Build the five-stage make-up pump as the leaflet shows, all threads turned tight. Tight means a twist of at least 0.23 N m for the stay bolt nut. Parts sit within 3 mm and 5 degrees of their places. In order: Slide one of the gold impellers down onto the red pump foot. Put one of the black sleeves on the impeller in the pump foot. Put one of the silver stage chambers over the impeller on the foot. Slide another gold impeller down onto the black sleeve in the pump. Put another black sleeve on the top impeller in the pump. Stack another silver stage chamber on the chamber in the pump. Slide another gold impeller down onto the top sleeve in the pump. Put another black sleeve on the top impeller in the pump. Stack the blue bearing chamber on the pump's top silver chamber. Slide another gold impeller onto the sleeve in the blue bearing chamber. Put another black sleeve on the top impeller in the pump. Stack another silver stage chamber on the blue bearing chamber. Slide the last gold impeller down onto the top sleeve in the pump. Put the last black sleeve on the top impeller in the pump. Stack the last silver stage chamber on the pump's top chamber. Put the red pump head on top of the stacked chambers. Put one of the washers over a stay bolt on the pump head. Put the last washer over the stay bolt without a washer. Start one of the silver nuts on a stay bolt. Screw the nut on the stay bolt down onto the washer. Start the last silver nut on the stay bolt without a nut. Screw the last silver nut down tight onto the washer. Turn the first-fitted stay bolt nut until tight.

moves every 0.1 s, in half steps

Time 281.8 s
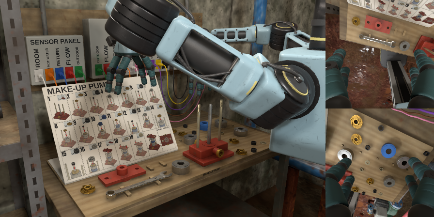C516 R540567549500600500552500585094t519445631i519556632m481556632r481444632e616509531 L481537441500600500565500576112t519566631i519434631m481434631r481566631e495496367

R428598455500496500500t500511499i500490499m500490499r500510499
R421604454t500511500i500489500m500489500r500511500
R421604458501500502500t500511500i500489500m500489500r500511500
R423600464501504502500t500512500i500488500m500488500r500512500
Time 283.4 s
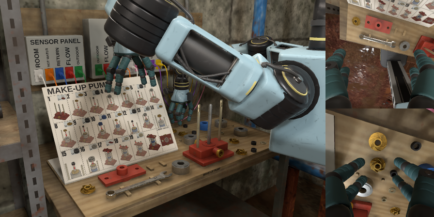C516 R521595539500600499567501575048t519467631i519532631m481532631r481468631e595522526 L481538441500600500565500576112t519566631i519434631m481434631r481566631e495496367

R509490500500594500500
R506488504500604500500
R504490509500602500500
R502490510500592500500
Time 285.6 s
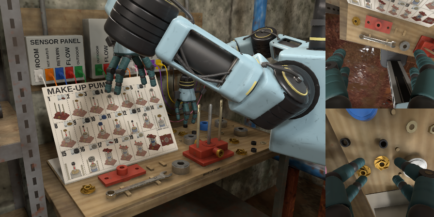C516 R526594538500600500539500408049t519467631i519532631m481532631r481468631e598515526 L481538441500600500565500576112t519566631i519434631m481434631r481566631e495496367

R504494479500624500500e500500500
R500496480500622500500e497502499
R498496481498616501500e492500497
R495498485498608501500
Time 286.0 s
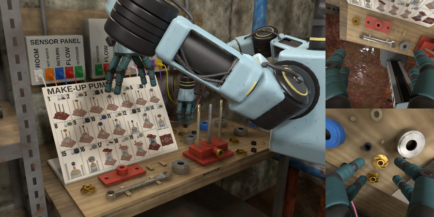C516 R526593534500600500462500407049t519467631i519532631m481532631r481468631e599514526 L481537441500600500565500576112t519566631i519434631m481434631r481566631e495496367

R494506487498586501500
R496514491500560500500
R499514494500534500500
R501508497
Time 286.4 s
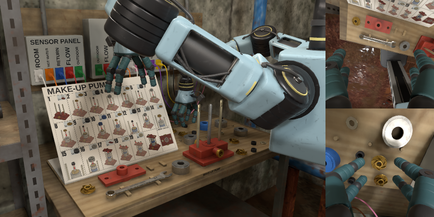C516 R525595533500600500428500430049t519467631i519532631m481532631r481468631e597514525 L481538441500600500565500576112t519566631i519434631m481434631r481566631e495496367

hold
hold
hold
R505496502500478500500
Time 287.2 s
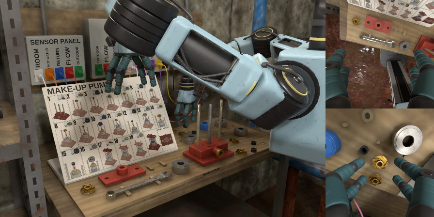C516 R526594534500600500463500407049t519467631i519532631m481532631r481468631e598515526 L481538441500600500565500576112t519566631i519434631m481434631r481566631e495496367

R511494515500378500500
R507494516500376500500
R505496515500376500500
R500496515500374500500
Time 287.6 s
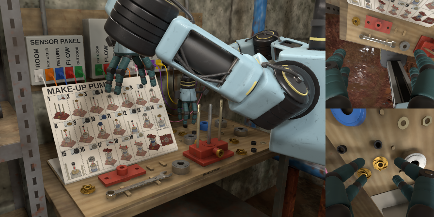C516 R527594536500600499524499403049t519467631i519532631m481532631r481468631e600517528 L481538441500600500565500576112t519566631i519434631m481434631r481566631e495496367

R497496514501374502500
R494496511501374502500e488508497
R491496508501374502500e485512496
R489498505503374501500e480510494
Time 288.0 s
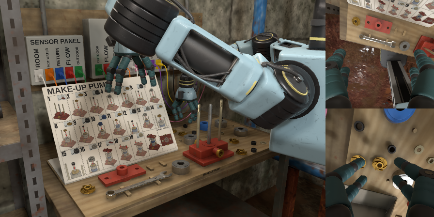C516 R526593539500600499582499443049t519467631i519532631m481532631r481468631e599519528 L481537441500600500565500576112t519566631i519434631m481434631r481566631e495496367

R487498501503376501500
R487498499501376502500
R485496496500376500500
R486498493500380500500
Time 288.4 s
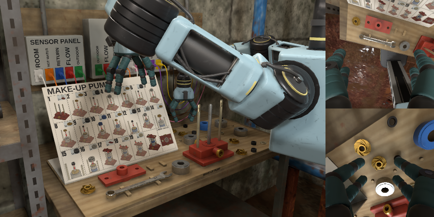C516 R523593539500600499598500520049t519467631i519532631m481532631r481468631e597521527 L481538441500600500565500576112t519566631i519434631m481434631r481566631e495496367

R487500490500388500500
R492508491501410502500
R497514493501434502500
R500514496501462502500
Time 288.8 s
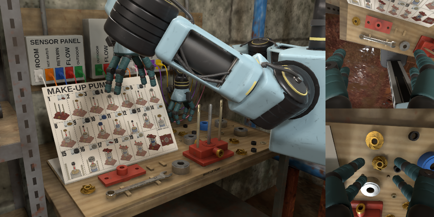C516 R521594538500600500576500565049t519467631i519532631m481532631r481468631e595523526 L481538441500600500565500576112t519566631i519434631m481434631r481566631e495496367

hold
hold
hold
hold
R505498502500522500500
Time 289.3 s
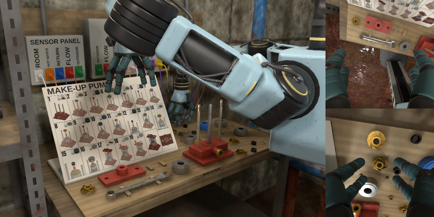C516 R521595537500600500573500568049t519467631i519532631m481532631r481468631e595524526 L481538441500600500565500576112t519566631i519434631m481434631r481566631e495496367

R506498504500544500500
R511496506500576500500
R514496507500598500500
R518494507500614500500e508486503
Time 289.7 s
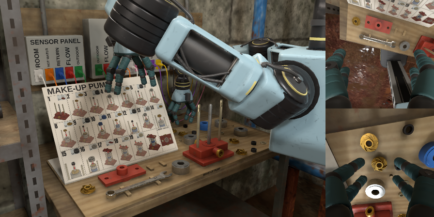C516 R522595538500600500592500539049t519467631i519532631m481532631r481468631e596523527 L481538441500600500565500576112t519566631i519434631m481434631r481566631e495496367

R519494505500622500500e508484503
R520494502500626500500e508482503
R519494498500626500500
R517496495500626500500
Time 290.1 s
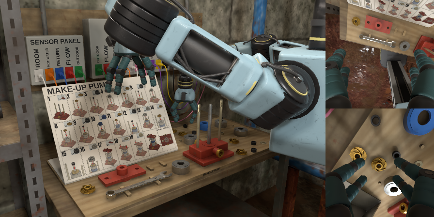C516 R525594539500600500595500469049t519467631i519532631m481532631r481468631e599520528 L481537441500600500565500576112t519566631i519434631m481434631r481566631e495496367

R516494491500626500500
R514496487499626498500
R511494486499626498500
R508496483500624500500
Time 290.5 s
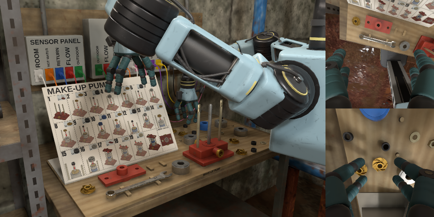C516 R527593538500600500551500414049t519467631i519532631m481532631r481468631e600518528 L481538441500600500565500576112t519566631i519434631m481434631r481566631e495496367

R505496482500624500500e495482493
R500496480500626500500
R496496482498626501500
R495498483498622501500
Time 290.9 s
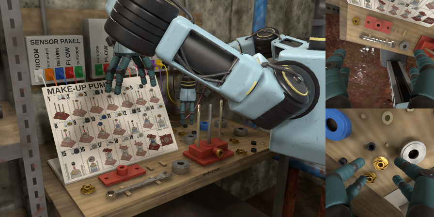C516 R527593535500600500490500400049t519467631i519532631m481532631r481468631e600515527 L481538441500600500565500576112t519566631i519434631m481434631r481566631e495496367

R494500485500612500500
R494508487500590500500
R494514492500564500500
R496514495500536500500
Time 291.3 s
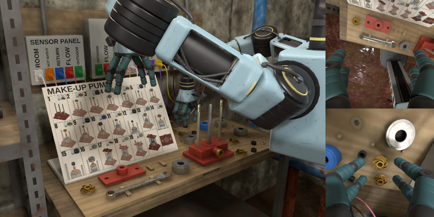C516 R526594533500600500432500427049t519467631i519532631m481532631r481468631e598514526 L481538441500600500565500576112t519566631i519434631m481434631r481566631e495496367

hold
hold
hold
hold
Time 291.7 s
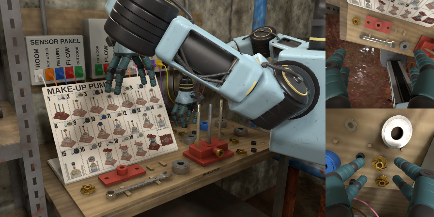C516 R525595532500600500427500432049t519467631i519532631m481532631r481468631e597514526 L481538441500600500565500576112t519566631i519434631m481434631r481566631e495496367

R507496501500480500500
R509496505498456501500
R512494508498424501500
R511494510501402502500
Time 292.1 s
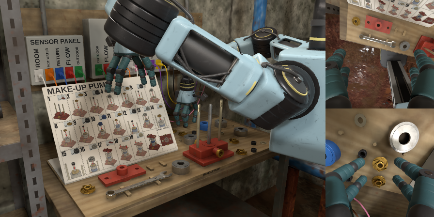C516 R526595533500600499448499414049t519467631i519532631m481532631r481468631e598515526 L481538441500600500565500576112t519566631i519434631m481434631r481566631e495496367

R510494513501386502500
R509494516501378502500e507508506
R507496516500376500500
R503496516502374499500
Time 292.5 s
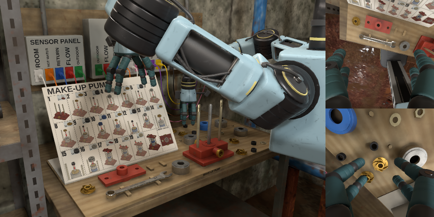C516 R527594536500600499515499401049t519467631i519532631m481532631r481468631e600516528 L481538441500600500565500576112t519566631i519434631m481434631r481566631e495496367

R499496513503374501500
R495496513503374501500
R494496511501376502500
R491496508500376500500
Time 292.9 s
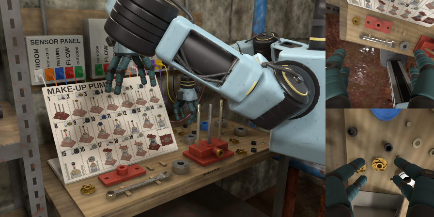C516 R526594538500600500576500436049t519467631i519532631m481532631r481468631e600519528 L481538441500600500565500576112t519566631i519434631m481434631r481566631e495496367

R487496506500374500500
R486496502500374500500
R487496499501374502500
R486496497501376502500e483508492
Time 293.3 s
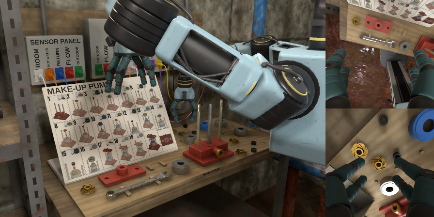C516 R524593539500600499600500503049t519467631i519532631m481532631r481468631e598522528 L481538441500600500565500576112t519566631i519434631m481434631r481566631e495496367

R486498493501380502500
R487500490501388502500
R492508491501410502500
R495514493501434502500
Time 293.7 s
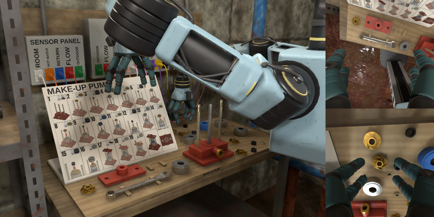C516 R521594538500600499581501559049t519467631i519532631m481532631r481468631e596523527 L481538441500600500565500576112t519566631i519434631m481434631r481566631e495496367

R498514496500464500500
hold
R502502499500496500500
hold
R504498498
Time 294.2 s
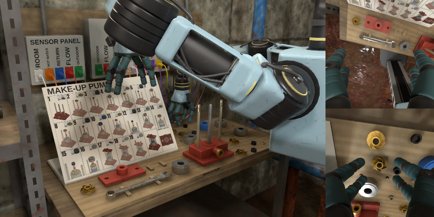C516 R521595538500600499573500568049t519467631i519532631m481532631r481468631e596524527 L481538441500600500565500576112t519566631i519434631m481434631r481566631e495496367

hold
hold
R496500502502500499500
R492502506
R492510506
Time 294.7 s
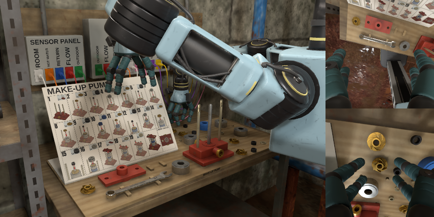C516 R520595538500600500574500568049t519467631i519532631m481532631r481468631e595524526 L481538441500600500565500576112t519566631i519434631m481434631r481566631e495496367

R497516503
R500516500501498502500
hold
hold
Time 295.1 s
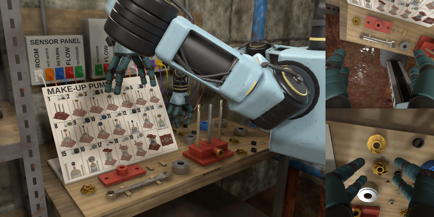C516 R519598538500600500573500568049t519467631i519532631m481532631r481468631e594526526 L481538441500600500565500576112t519566631i519434631m481434631r481566631e495496367

hold
R502510499
R502522499500502500500
R502534499
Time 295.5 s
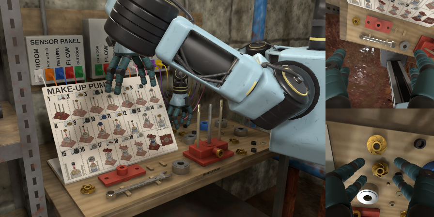C516 R519600539500600500573500568049t519467631i519532631m481532631r481468631e593526525 L481538441500600500565500576112t519566631i519434631m481434631r481566631e495496367

R503540501
R503540501500500500500
R502534499
R504522498
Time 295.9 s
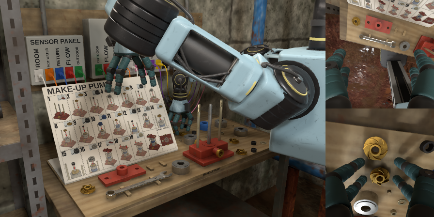C516 R519607539500600500573500568049t519467631i519532631m481532631r481468631e592530525 L481538441500600500565500576112t519566631i519434631m481434631r481566631e495496367

hold
hold
hold
Rm500492500r500508500
Rm500486500r500514500
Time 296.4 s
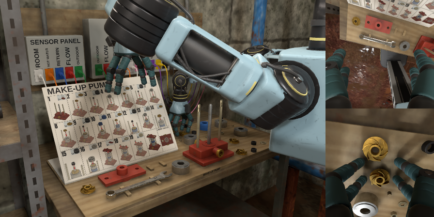C516 R520607539500600500573500568049t519467631i519532631m481531631r481469631e592531525 L481538441500600500565500576112t519566631i519434631m481434631r481566631e495496367

hold
Rm500487499r500513499
Rm500485498r500515498
R502500499m500485498
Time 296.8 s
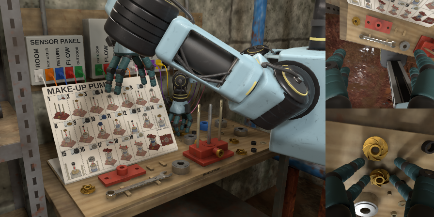C516 R520607539500600500573500568049t519467631i519532631m481526633r481474633e592531525 L481538441500600500565500576112t519566631i519434631m481434631r481566631e495496367

hold
hold
hold
R503480497
R506454489
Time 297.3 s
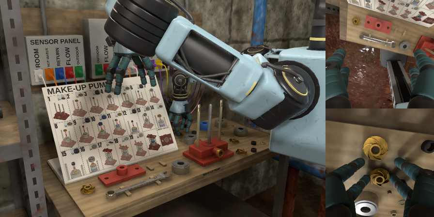C516 R520607539500600500573500568049t519467631i519532631m481526633r481474633e592530525 L481538441500600500565500576112t519566631i519434631m481434631r481566631e495496367

R514424468500502500500
R524406446500504500500
R533396426500506500500e539434514
R537392416500506500500e539432509
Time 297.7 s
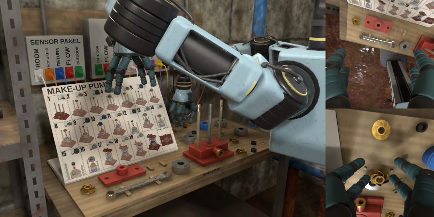C516 R523591530499600501575500566049t519467631i519532631m481526634r481474633e598522527 L481538441500600500565500576112t519566631i519434631m481434631r481566631e495496367

R538392411499508498500e534434503
R539394409497508499500e530442500
R539394409497508499500e526444495
R539394409497506499500e522444490
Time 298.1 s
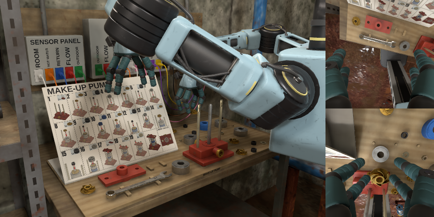C516 R528575517499600501577500563049t519467631i519532631m481526634r481474633e604511528 L481538441500600500565500576112t519566631i519434631m481434631r481566631e495496367

R539394409499506498500
R540398406499506498500
R542416401499508498500
R544438400
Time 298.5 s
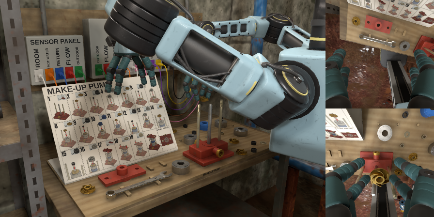C516 R534559501499600501580500561049t519467631i519532631m481526634r481474633e607502526 L481538441500600500565500576112t519566631i519434631m481434631r481566631e495496367

R537466414497506499500
R528488433497504499500
R517502460
hold
